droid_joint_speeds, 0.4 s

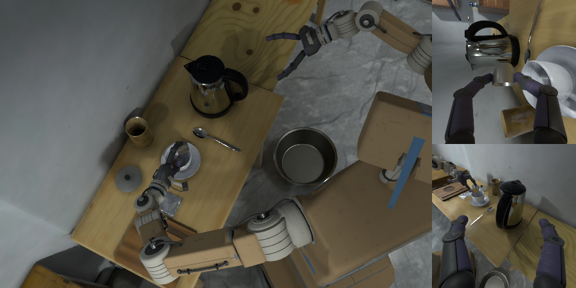R joints 71 21 -59 62 -52 18 137, 557 -18 269, 22 88 -42, 97 -24 0, 126, tips 0 -74 146, 0 74 147. L joints 36 69 -81 75 20 41 71, 460 379 126, 65 -71 -26, -23 15 -96, 35, tips 0 26 146, 0 -26 146. Torso joints 480. Base. Camera -113 408 1513, 36 -10 -93, -42 -90 -7

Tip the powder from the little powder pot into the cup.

[0.00, 0.00, 0.00, 0.00, 0.00, 0.00, 0.00, 0.00, 0.000, 0.000, 0.000, 0.000, 0.000, 0.000, 0.45, 0.13, -0.33, 0.23, -0.39, -0.20, -1.23, 0.84, 0.000, 0.000, 0.000, 0.000, 0.000, 0.000, 0.000, 0.000, 0.000, 0.000]
